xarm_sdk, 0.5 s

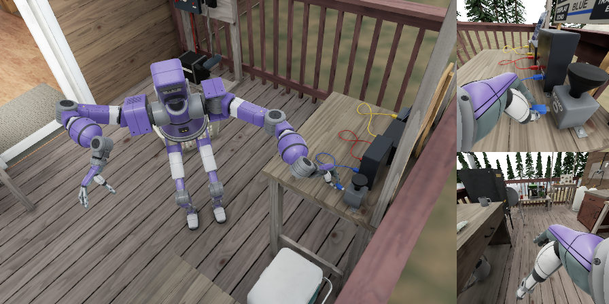R 481 -381 155, 54 19 -82, 34 -94 0, 96, tips 15 -12 123, 21 106 124, 4 106 125, -13 107 122. L 608 595 52, 39 41 -82, 72 -70 -1, 5, tips 14 -32 125, 18 -59 127, 6 -45 62, -11 -43 56. Base. Camera 1440 62 1256, -69 8 -72, 21 97 -10
right.set_servo_cartesian([480.9, -380.8, 154.5, 179.8, -35.0, 20.2])
right.set_gripper_position(850)
right.move_thumb(15.0, -12.1, 123.0)
right.move_index(21.1, 105.7, 124.2)
right.move_middle(4.0, 106.3, 125.3)
right.move_ring(-12.5, 106.7, 121.6)
left.set_servo_cartesian([607.5, 595.0, 52.1, -179.6, -34.8, 45.6])
left.set_gripper_position(41)
left.move_thumb(14.3, -32.5, 124.8)
left.move_index(17.6, -59.5, 126.6)
left.move_middle(5.9, -44.9, 62.2)
left.move_ring(-10.8, -43.2, 55.8)
base.move(0.0, 0.0, 0.0)

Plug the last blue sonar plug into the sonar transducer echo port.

right.set_servo_cartesian([480.9, -380.9, 154.5, 179.8, -35.1, 20.2])
right.move_thumb(14.9, -12.0, 123.1)
right.move_index(21.1, 105.6, 124.3)
right.move_ring(-12.6, 106.7, 121.6)
left.set_servo_cartesian([612.8, 600.2, 51.6, -179.6, -35.0, 45.6])
left.set_gripper_position(0)
left.move_thumb(17.2, -52.6, 117.8)
left.move_index(19.2, -38.4, 118.5)
left.move_middle(5.9, -44.9, 62.1)
left.move_ring(-10.8, -43.1, 55.9)
base.move(0.0, 0.1, 0.0)
